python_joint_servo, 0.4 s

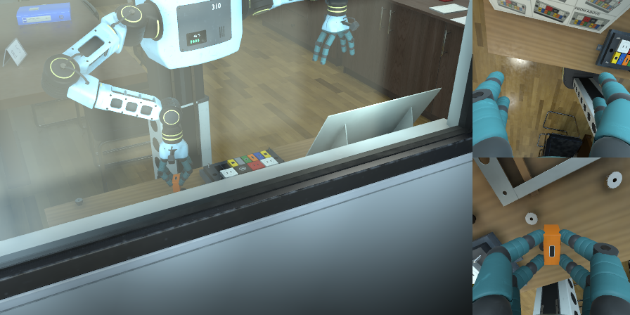R joints 55 72 -96 130 -126 69 10, 294 -247 82, 0 0 -100, -56 -83 0, 14, tips 19 -14 130, 19 16 131, -19 15 131, -19 -15 130. L joints 118 98 -103 132 -83 103 -54, 322 360 338, 0 0 -100, 0 -100 0, 112, tips 19 66 131, 19 -66 131, -19 -66 131, -19 66 131. Torso joints 788. Base. Camera 1538 -896 966, -71 49 -51, 59 81 -3
right.servo_j([0.956, 1.263, -1.676, 2.277, -2.196, 1.198, 0.166])
right.gripper.move(0.014)
right.move_thumb(0.019, -0.014, 0.130)
right.move_index(0.019, 0.016, 0.131)
right.move_middle(-0.019, 0.015, 0.131)
right.move_ring(-0.019, -0.015, 0.130)
left.servo_j([2.051, 1.703, -1.794, 2.312, -1.443, 1.798, -0.941])
left.gripper.move(0.112)
left.move_thumb(0.019, 0.066, 0.131)
left.move_index(0.019, -0.066, 0.131)
left.move_middle(-0.019, -0.066, 0.131)
left.move_ring(-0.019, 0.066, 0.131)
torso.move(0.788)
base.move(0.000, 0.000, 0.000)

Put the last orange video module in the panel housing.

right.servo_j([0.952, 0.803, -1.674, 2.249, -2.254, 1.434, 0.266])
right.gripper.move(0.000)
right.move_thumb(0.019, 0.016, 0.111)
right.move_index(0.019, -0.028, 0.095)
right.move_middle(-0.019, -0.029, 0.095)
right.move_ring(-0.019, 0.028, 0.096)
left.servo_j([2.051, 1.705, -1.794, 2.313, -1.443, 1.797, -0.942])
